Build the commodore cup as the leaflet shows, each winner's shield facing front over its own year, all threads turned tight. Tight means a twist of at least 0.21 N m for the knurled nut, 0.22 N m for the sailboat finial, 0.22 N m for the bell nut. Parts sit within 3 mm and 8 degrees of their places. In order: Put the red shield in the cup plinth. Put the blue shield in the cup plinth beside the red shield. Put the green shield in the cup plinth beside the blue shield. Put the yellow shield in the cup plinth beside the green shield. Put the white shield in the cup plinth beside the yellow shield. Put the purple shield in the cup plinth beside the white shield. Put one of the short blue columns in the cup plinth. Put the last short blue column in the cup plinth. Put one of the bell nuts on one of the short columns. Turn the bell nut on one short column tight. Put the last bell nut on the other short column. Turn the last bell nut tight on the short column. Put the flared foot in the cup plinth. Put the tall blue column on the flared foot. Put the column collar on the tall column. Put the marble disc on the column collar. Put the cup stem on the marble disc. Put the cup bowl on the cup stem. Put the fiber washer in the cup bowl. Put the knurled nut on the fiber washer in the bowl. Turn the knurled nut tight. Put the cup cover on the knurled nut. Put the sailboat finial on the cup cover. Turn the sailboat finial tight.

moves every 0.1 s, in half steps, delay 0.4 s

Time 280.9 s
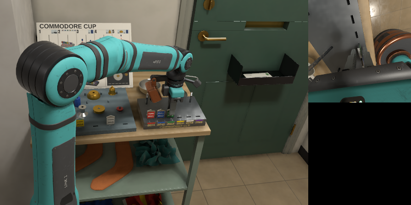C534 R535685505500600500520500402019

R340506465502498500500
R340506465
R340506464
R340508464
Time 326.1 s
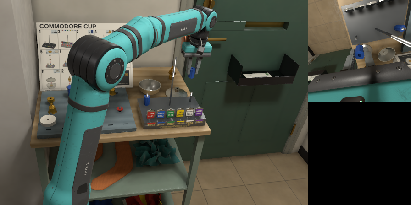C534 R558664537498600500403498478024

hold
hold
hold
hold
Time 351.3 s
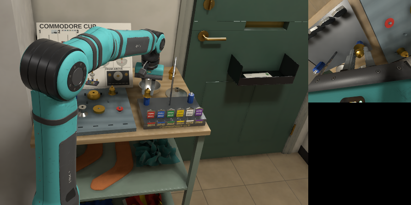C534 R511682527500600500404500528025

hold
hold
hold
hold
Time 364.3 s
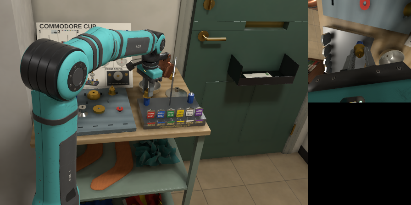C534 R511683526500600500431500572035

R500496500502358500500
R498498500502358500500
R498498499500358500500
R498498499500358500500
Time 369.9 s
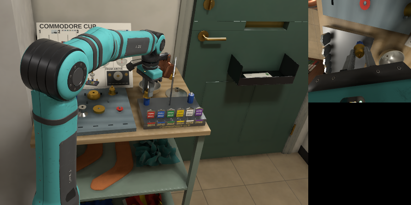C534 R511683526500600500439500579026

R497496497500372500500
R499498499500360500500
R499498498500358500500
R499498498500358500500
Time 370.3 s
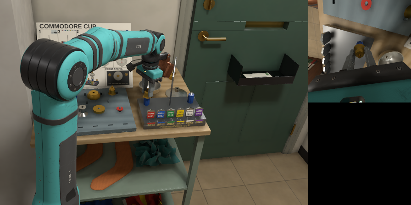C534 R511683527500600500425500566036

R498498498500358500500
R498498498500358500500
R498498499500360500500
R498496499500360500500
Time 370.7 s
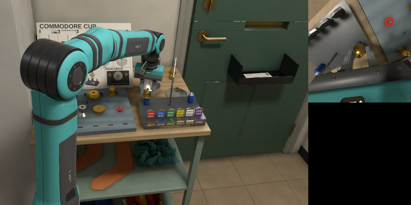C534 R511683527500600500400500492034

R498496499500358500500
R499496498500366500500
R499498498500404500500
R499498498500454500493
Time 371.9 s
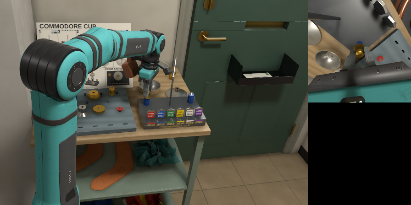C534 R511683526500600500450500413026

R498498499500576500500
R498498499500542500500
hold
hold
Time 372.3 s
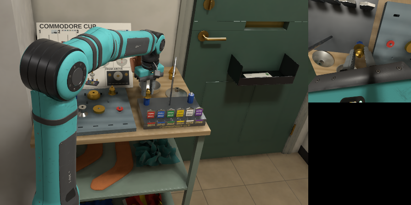C534 R511683526500600500408500461026

hold
hold
R498498498500544500500
R498498498500582500500
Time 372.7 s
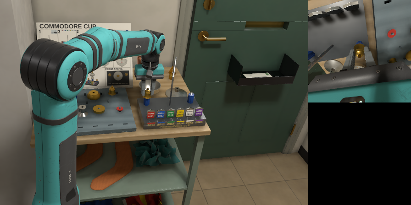C534 R511683527500600500402500478026

R498498498500580500500
R498498498500550500500
hold
hold
R498498498500500500504
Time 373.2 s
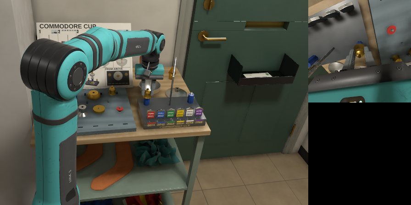C534 R511683527500600500400500504026

hold
hold
hold
hold
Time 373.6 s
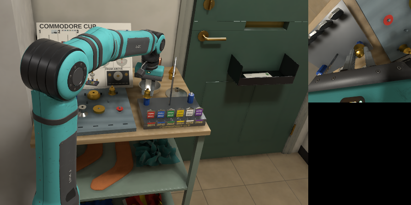C534 R511683527500600500402500517025

R498498498500544500500
R498498498500580500500
R498498498500580500500
R497498497500550500500
R496498497500520500504
hold
R497498499
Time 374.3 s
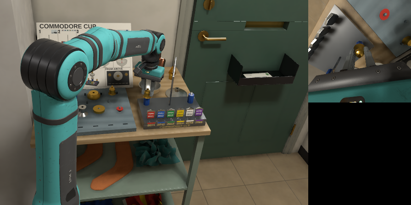C534 R511683527500600500411500546026

hold
hold
hold
R497498499502502499515
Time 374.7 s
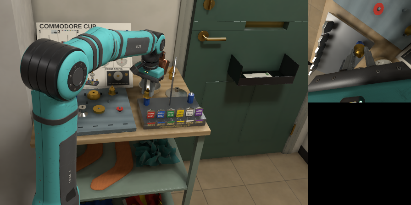C534 R511683526500600500415500553026

hold
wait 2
R499480498
R499452498
R489428502500504500500
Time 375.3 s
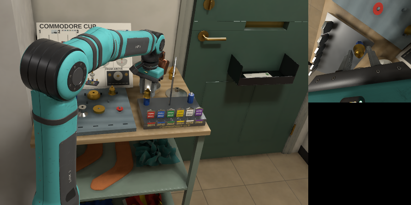C534 R511683527500600500416500554041

R474420512500512500500
R446436530500528500503
R410462553500548500500
R383494568501562502500
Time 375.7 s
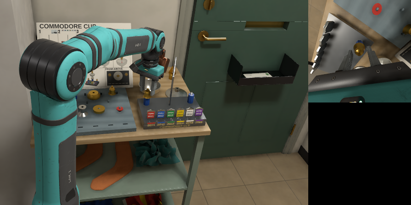C534 R511677527500600500416500554041

R372522574501570502500
R372546573501572501500
R377566571499574502500
R392578561499566502500
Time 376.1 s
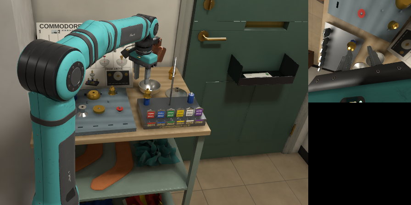C534 R499670534501600500430500571044

R416580547499552502500
R444562530502534501500
R471538514502518501500
hold
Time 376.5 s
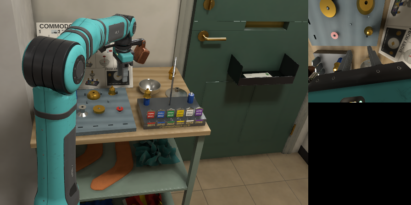C534 R479679546500600500464500593044

hold
hold
hold
hold
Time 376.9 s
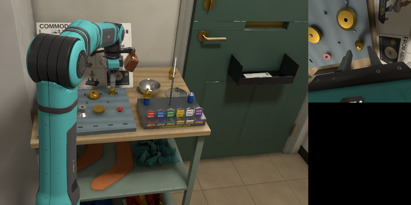C534 R472687550500600500479500598044

hold
R502498498
hold
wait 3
R500514498
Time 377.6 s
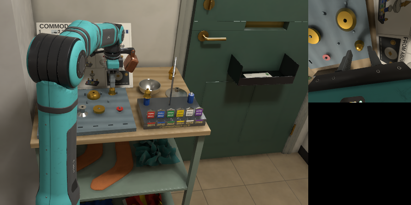C534 R472688550500600500479500598044

R500532498
R500548498
R498552498
R498538498
R498522498
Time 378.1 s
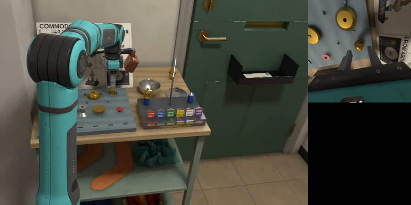C534 R472690550500600500479500598044

hold
hold
R500498498
R500498498500500500460
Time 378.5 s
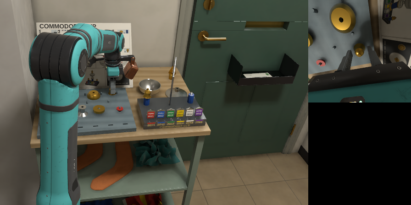C534 R472697550500600500479500598044

R500498498500500500460
R500498498500500500462
hold
hold
hold
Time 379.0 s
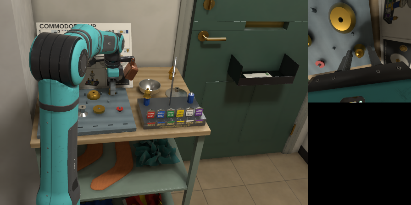C534 R472697550500600500479500598028

R500474498
R507448497
R536416493
R568398488500498500500
R597392486500496500500
R611396489500494500500
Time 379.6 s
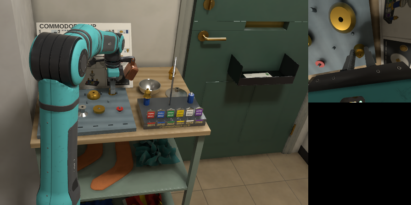C534 R472696550500600500479500598026

R617414508
R620436530500496500500
R625462553500496500500
R631480563500494498500
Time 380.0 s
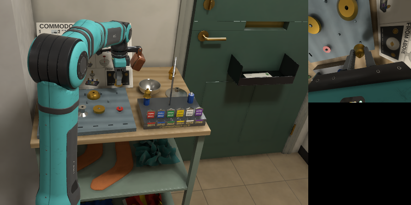C534 R483680548500600500478500598026

R638492551500494498500
R643496529501494498500
R648498503
R652496482501496498500
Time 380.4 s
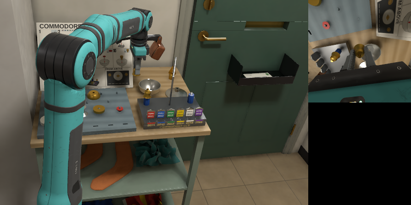C534 R503670554499600500475500597026

R646496461501496498500
R637498438501494498500
R618498412
R601500395501496498500
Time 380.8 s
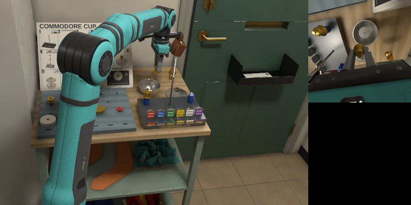C534 R527670559499600500472500596026

R577508403
R554516423499496497500
R528518452498498499500
hold
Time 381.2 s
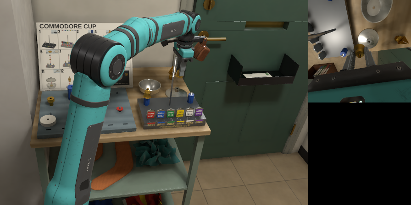C534 R550670549499600501470499595026

hold
hold
hold
hold
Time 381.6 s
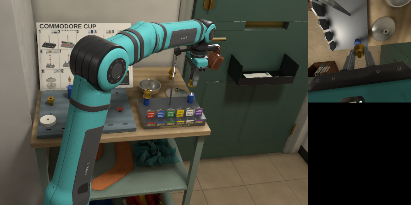C534 R559673537500600500468500595026

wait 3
R496496499
hold
hold
R497512497
R497528497
R497536497
R497532497
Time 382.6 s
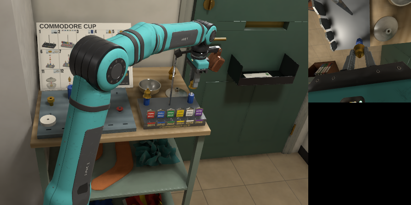C534 R559673536500600500468500595026

R497526497
R497520497
R496514499
hold
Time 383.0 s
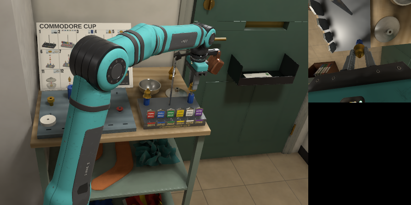C534 R558678536500600500468500595026

hold
hold
R496500499500538500504
R496500499500578500500
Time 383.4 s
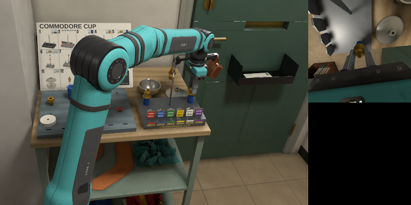C534 R558681536500600500468500595026

R498500499500610500500
R498500498500622500500
R498500498500624502500
R498500498500626502500
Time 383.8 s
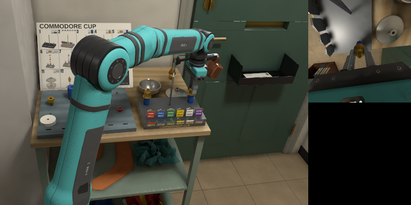C534 R558681536500600500477500597026

R497500499500626500500
R496500498500626500500
R497500497500624500500
R497500498500624500500
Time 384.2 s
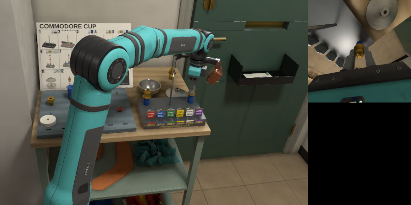C534 R558681536500600500543500590026

R496500498499624502500
R497500497499618502500
R496500497500586502500
R496500498500542502510
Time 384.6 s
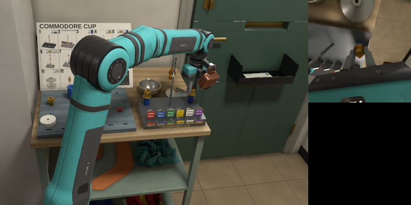C534 R559681536500600500592499540026

R495498497500486502508
R497496496500442500500
R500494498500414500500
R498494498500402500500
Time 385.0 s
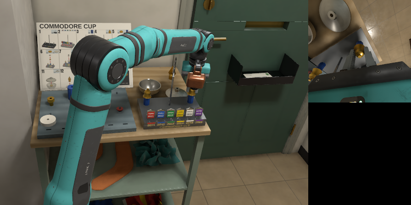C534 R559681536500600500598500481026

R498496500500400500500
R498496498500404500500
R499496497501430498500
R499498497500468500493
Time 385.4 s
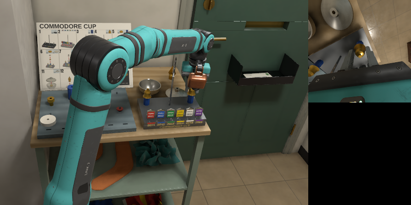C534 R558681536500600500599500511034

R497498498500520500500
R498498499500562500500
R497498498500588500493
R496496498500598500500
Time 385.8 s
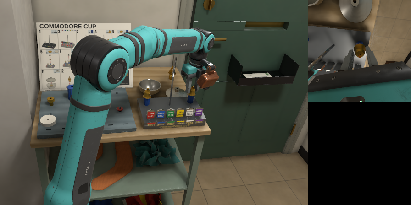C534 R558681536500600500582500557034

R497496497500602500500
R497496497500596500500
R496496498500570500493
R496496496500530500510
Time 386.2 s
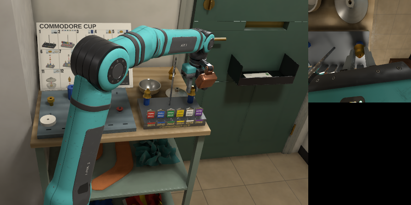C534 R559681536500600500596500529026

R497496496500468500509
R497496497500414500500
R500498498500376500500
R498498500500360500500
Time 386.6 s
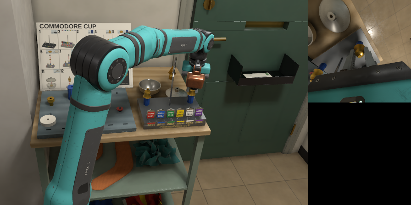C534 R559681536500600500598500480025

R498498500500356500500
R498496499501356498500
R498496499501356498500
R497496497501364499500
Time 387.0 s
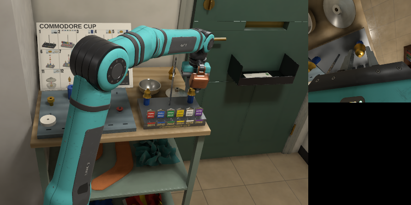C534 R558681536500600500597500526034

R498496497500402500500
R497498497500454500493
R498498499500526500500
R498498498500586500493
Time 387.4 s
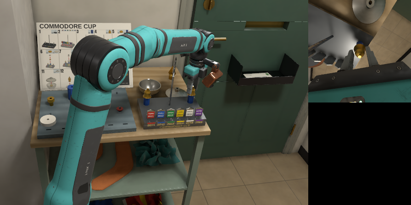C534 R558681536500600500546500589034

R500496498500626500500
R499496498500640500500
R498496497500644500500
R499496496500646500493
